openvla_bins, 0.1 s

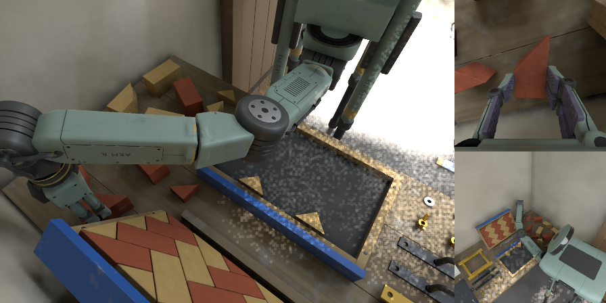R -284 109 570, 1 53 85, 62 66 -42, 50. Base. Camera 1454, -1 -54 -84

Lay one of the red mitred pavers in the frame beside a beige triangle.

128 125 123 128 128 128 89 128 128 128
